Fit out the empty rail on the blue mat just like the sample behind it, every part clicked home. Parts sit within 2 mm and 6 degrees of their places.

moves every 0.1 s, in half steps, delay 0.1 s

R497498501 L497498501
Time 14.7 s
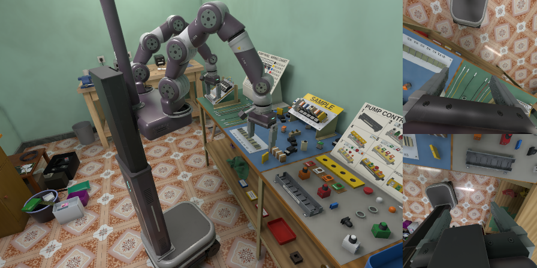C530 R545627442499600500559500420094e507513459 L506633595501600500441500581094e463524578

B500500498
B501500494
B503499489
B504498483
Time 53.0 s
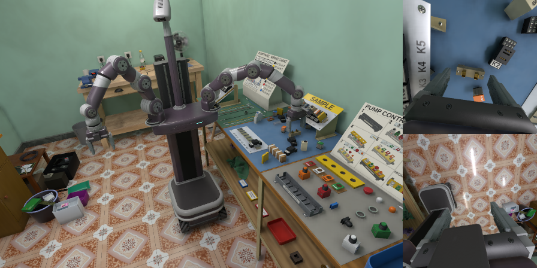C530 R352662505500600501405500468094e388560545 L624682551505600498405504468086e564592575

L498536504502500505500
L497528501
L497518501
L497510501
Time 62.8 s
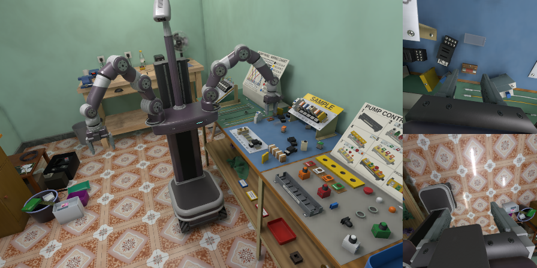C530 R352662505500600501405500468094e388560545 L602679607501600499405500470052e553574605

hold
hold
hold
L498498499
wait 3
L500514504
L499530506
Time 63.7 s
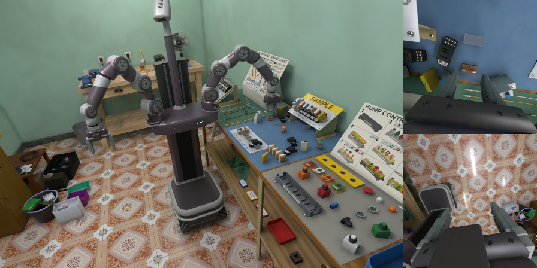C530 R352662505500600501405500468094e388560545 L602680607501600499405501470052e552574604

L498534504
L499530502
L500522500
L500516500
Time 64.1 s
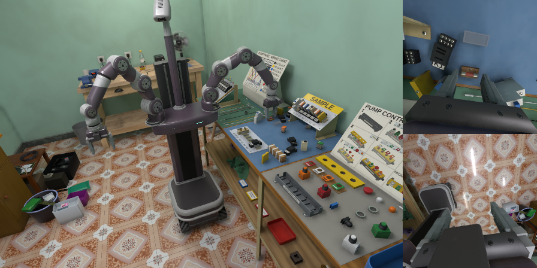C530 R352662505500600501405500468094e388560545 L602687608501600499405500470052e556578605

L498510499
L497506501
hold
hold
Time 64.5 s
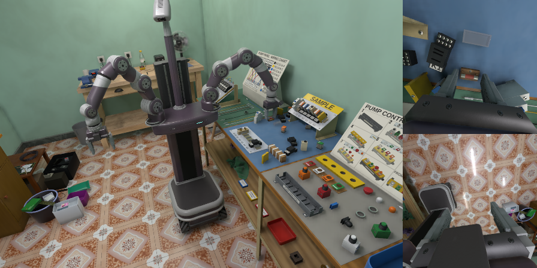C530 R352662505500600501405500468094e388560545 L602689608501600499405500470052e557579605

L500498500501500498460
L500498500500500500460
L500498500500500500460
L500500500500500500490
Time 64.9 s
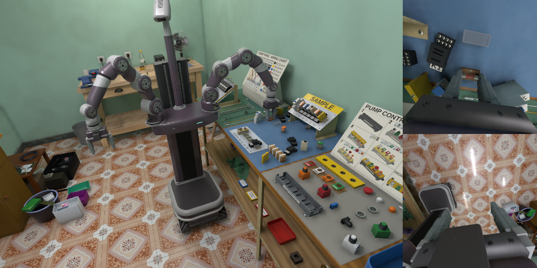C530 R352662505500600501405500468094e388560545 L602689608501600499405501470037e557579605

L500500500500500500490
L500498500500500500490
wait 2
L497482501
L496462500
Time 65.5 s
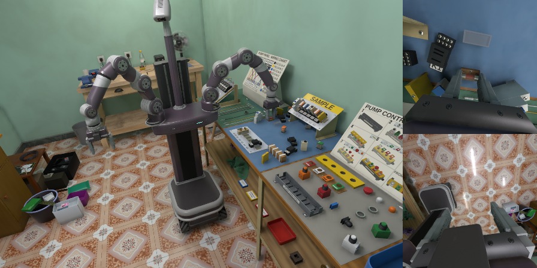C530 R352662505500600501405500468094e388560545 L602689608501600499405501470037e557579605

L481444493
L463436481
L438438468
L417444455
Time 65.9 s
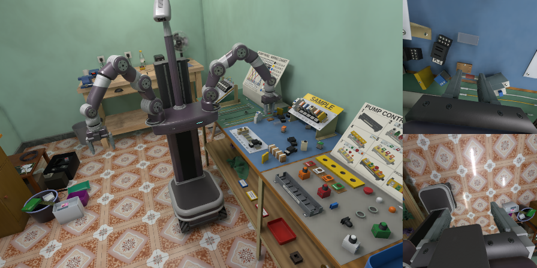C530 R352662505500600501405500468094e388560545 L596677605502600499405502470037e549571604

L404450446
L401458440
L403466434
L405474431
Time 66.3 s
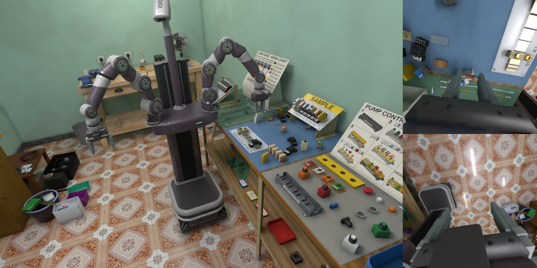C530 R352662505500600501405500468094e388560545 L576667593502600500405502470037e531560599

L409488424
Re500502500 L411504420496500503500e459482483
L420524429e483492480
L431542442e501504476
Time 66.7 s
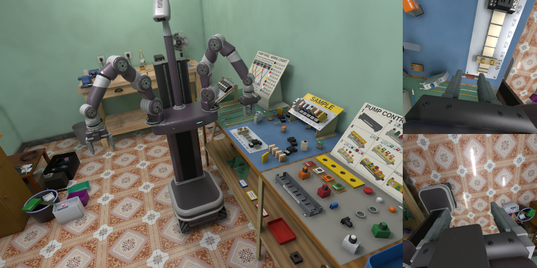C530 R352662505500600501405500468094e388560545 L555667575502600499405502470037e516555594

L452548462e518514473
L473544479e527514474
L488534492
L496524498
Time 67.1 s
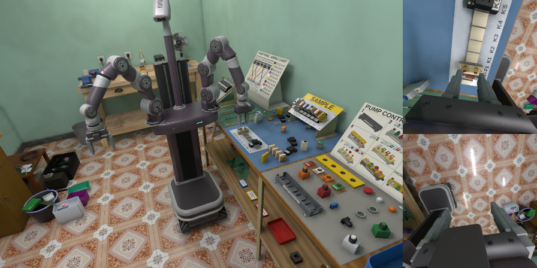C530 R352662505500600501405500468094e388560545 L548675570501600499405501470037e519557589

L500516500
L500508500
L500504500
hold
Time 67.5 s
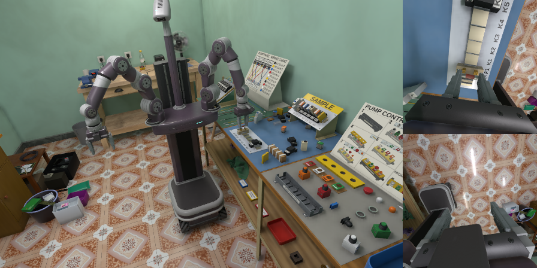C530 R352662505500600501405500468094e388560545 L548678570501600498405500470037e522559587

hold
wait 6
L501502503
L503506504
L503508504
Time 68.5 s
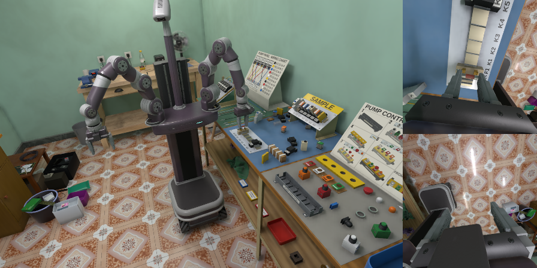C530 R352662505500600501405500468094e388560545 L548679570501600498405500470037e523559587

L502506501
L500506500
L500508500
L500510500
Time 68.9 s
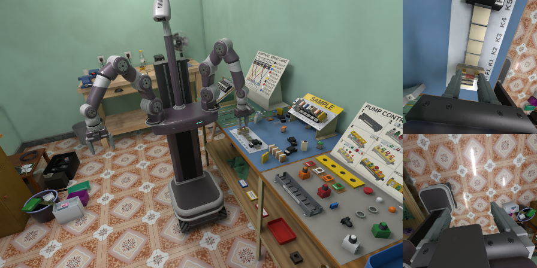C530 R352662505500600501405500468094e388560545 L548681570501600498405500470037e524560586

L502508501500500500510
L501504503500500500508
L499502502
hold
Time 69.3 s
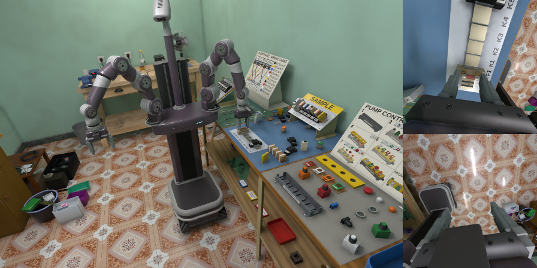C530 R352662505500600501405500468094e388560545 L548682570501600498405500470045e526561585

L500498500
L502492501
L502484501
L499482502
L499486502
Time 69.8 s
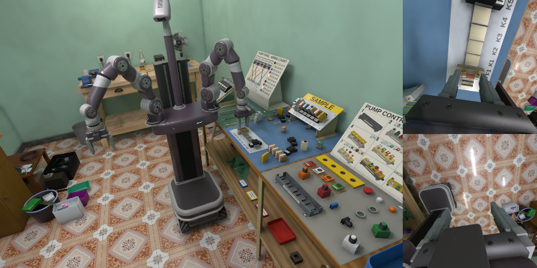C530 R352662505500600501405500468094e388560545 L548681570501600498405500470045e524560586

L502492501
hold
hold
L500500500500500500479
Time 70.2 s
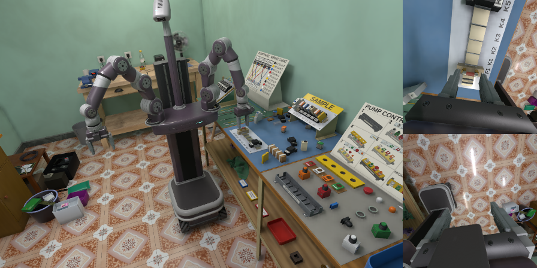C530 R352662505500600501405500468094e388560545 L548679570501600498405501470045e523559587

hold
hold
hold
hold
L500504500
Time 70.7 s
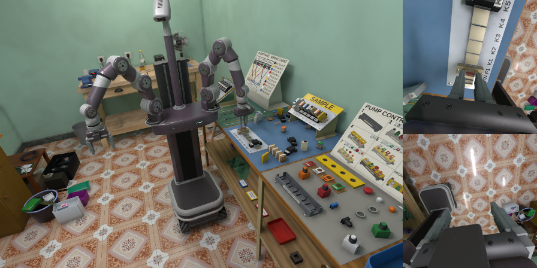C530 R352662505500600501405500468094e388560545 L548679570501600498405501470024e523559587

L500510500
L502514501
L502516501
L501516503
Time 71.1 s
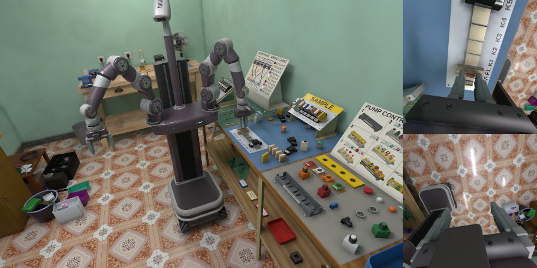C530 R352662505500600501405500468094e388560545 L548681570501600498405501470024e525560586

L500518500
hold
hold
hold
L499498502
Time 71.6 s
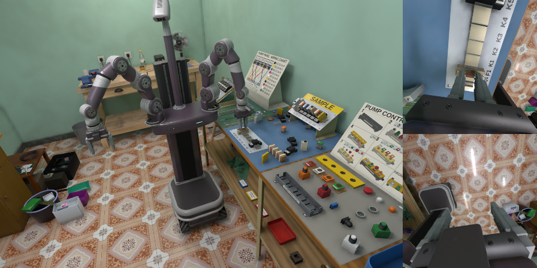C530 R351662505500600501405500468094e388560545 L548682570502600498405501470024e525561585

L501480503
L510456507500504500500
L521440516500510500500
L542440533500522500500
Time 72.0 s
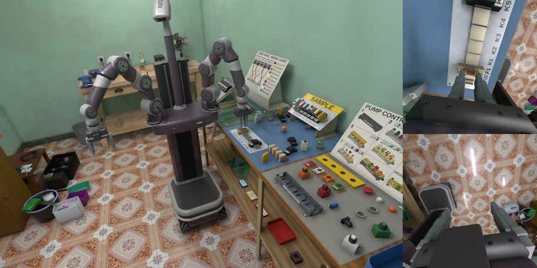C530 R352662505500600501405500468094e388560545 L549677570501600498404501471024e522558588

L561446547500532500536
L576456562502542501500
L583466570503548499500
L584478573503552499500
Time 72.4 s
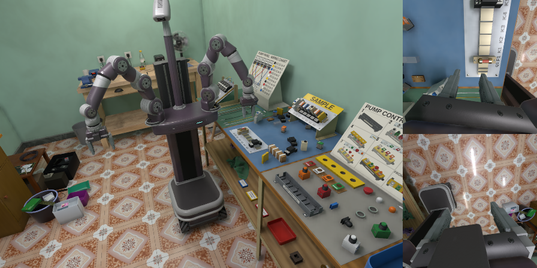C530 R352662505500600501405500468094e388560545 L561666580501600497400501493059e519555595

L585486575503552499500
L587494576503550499500
L590498574504548497500
L592504570504546497500
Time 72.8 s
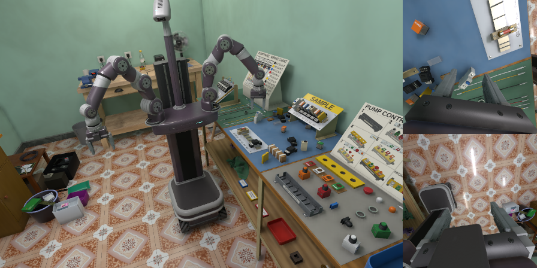C530 R352662505500600501405500468094e388560545 L579662595500600498405501530060e529558599

L593510568501542498500
L594516567501538498500
L597520564502536496500
L596524559504532497500
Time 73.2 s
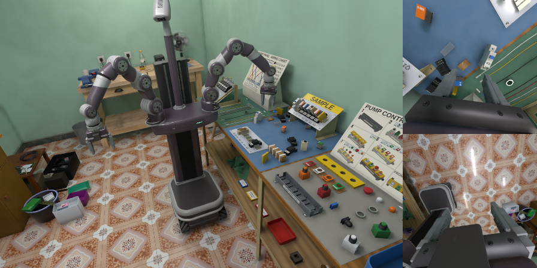C530 R352662505500600501405500468094e388560545 L598664609500600498418501558060e544565605

L590528556504528497500
L575530546502522496500
L557532534502514496500
L535528520501508498500
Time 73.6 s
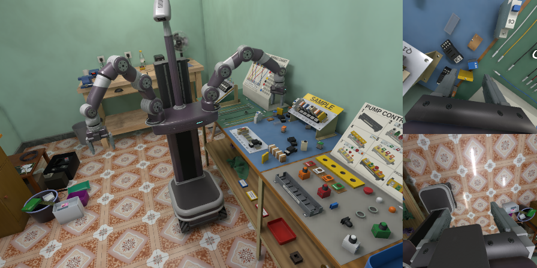C530 R352662505500600501405500468094e388560545 L617670621500600499432501573060e559578611

L520522510501506498500
L509514505
L502508501
hold
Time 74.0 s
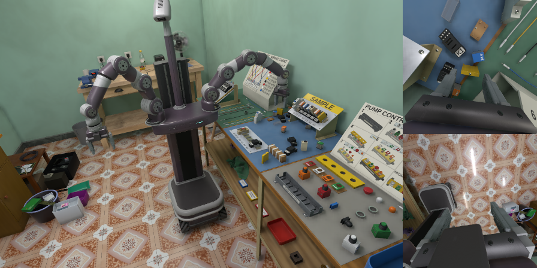C530 R352662505500600501405500468094e388560545 L622675624500600499435501576060e564584613

hold
hold
L499516502
L499534502
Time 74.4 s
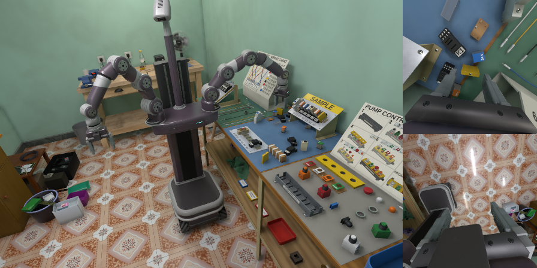C530 R352662505500600501405500468094e388560545 L622677624501600500435501576060e564584613

L499536502
L498528499501500498500
L498518499
L498510499
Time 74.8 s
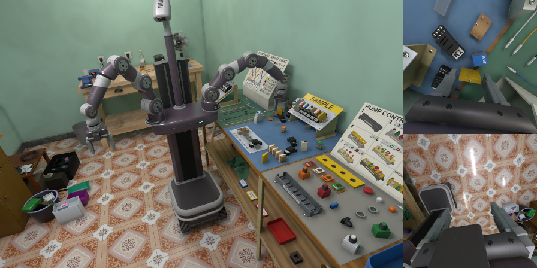C530 R352662505500600501405500468094e388560545 L622683624501600500435501576060e566587613

hold
hold
hold
L500498500500500500460
L500498500500500500460
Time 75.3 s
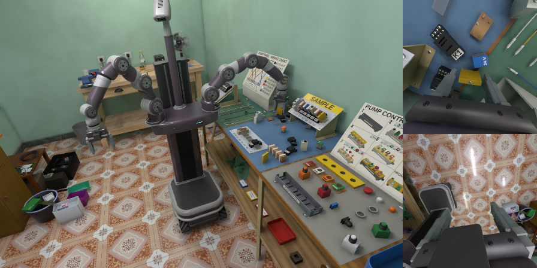C530 R352662505500600501405500468094e388560545 L622684624501600500435501576060e566588613

L499500502500500500460
L497500501500500500490
L498498499500500500490
L498500499500500500490
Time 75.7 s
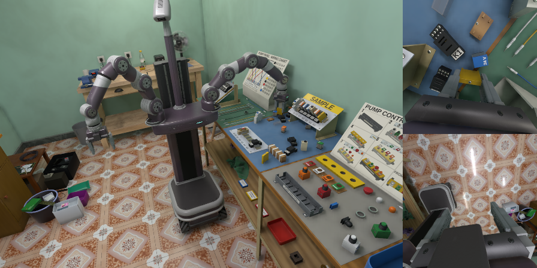C530 R352662505500600501405500468094e388560545 L622684624501600500435501576045e566588613

hold
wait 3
L498482499500498500500
L496462498
L488438494500494500500
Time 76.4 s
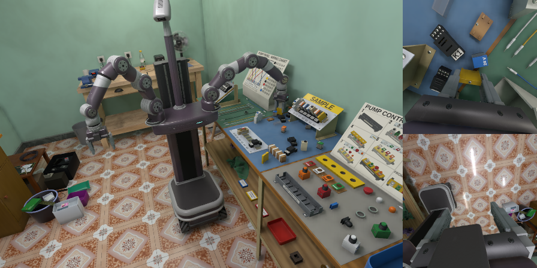C530 R352662505500600501405500468094e388560545 L622683624501600500435501576045e566587613

L473422486500488500500
L453414473500480500500
L436418462499474502500
L420428454499466502500
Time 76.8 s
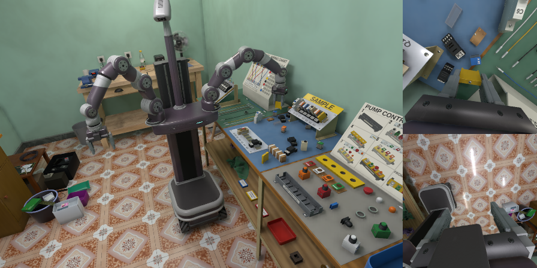C530 R352662505500600501405500468094e388560545 L617668621502600500429502570045e557576611

L411440450499462502500
L404456446498460504500
L402468445498458504500
L400478441498456504500
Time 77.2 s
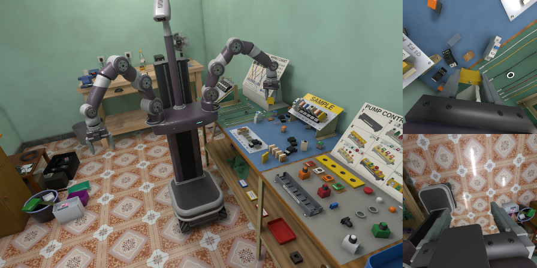C530 R352662505500600501405500468094e388560545 L599656610503600500413502549045e540562605

L398486440498456504500
L400496441499456502500
L399506443499456502500
L399516443498456504500
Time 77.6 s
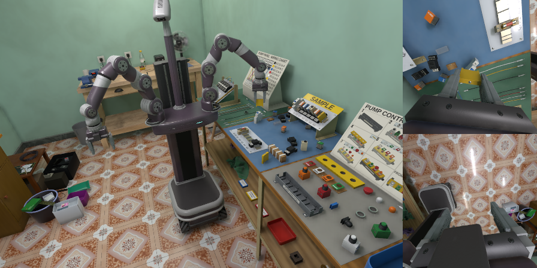C530 R352662505500600501405500468094e388560545 L578653598502600501402502518045e521555600

Re500502500 L401528444498458504500e449486494
L408544448499460502500
L417558452497464501500
L433568461497470501500
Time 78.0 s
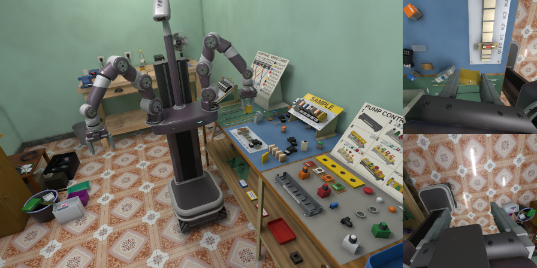C530 R352662505500600501405500468094e388560545 L557659586502600501401502487045e510552598

L451572472497478501500
L472564485497488501500
L488550494
L496534498
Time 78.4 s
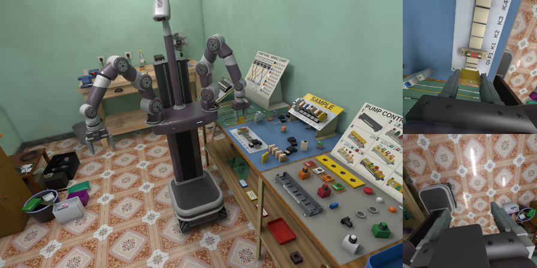C530 R352662505500600501405500468094e388560545 L546674580501600500404501471045e516556594

L498520499
L500512500500498500500
L499508502
hold
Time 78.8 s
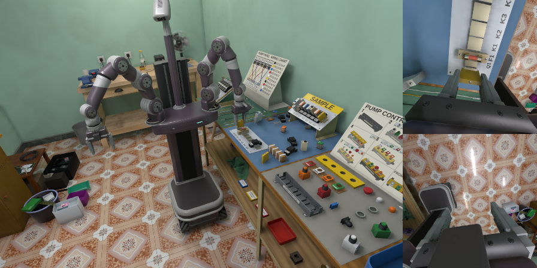C530 R352662505500600501405500468094e388560545 L545679579501600500405501470045e521558591

hold
L502500501
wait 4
L499502502
L497506501
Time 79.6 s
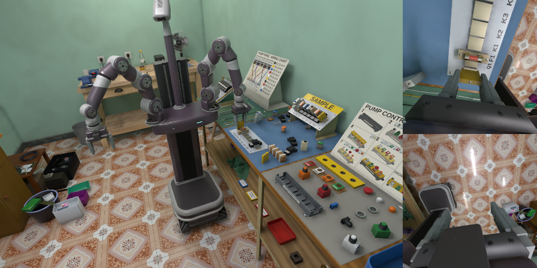C530 R352662505500600501405500468094e388560545 L545680579501600500405501470045e522558591

L498510499
L500510500
L502510501
L502510501
